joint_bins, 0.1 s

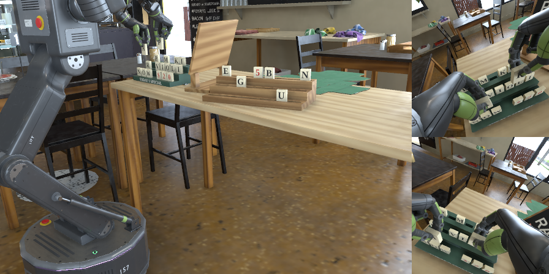R joints 112 18 -114 97 -114 54 -72, 553 29 994, 6 34 -94, 99 -14 1, 7, tips 15 36 125, 24 58 125, 7 58 126, -10 43 56, -22 41 51. L joints 72 47 -65 101 68 -65 49, 550 144 964, -7 -32 -94, -99 15 3, 7, tips 15 -35 124, 23 -56 125, 6 -57 125, -10 -43 56, -22 -42 51. Torso joints 392. Base. Camera -758 -1364 1127, 72 62 -32, 64 -76 -4

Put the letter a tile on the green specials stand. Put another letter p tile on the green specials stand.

121 119 129 103 136 122 110 0 128 128 128 128 128 128 128 128 128 128 128 128 128 128 128 128 123 128 113 130 132 118 0 128 128 128 128 128 128 128 128 128 128 128 128 128 128 128 128 128 128 128
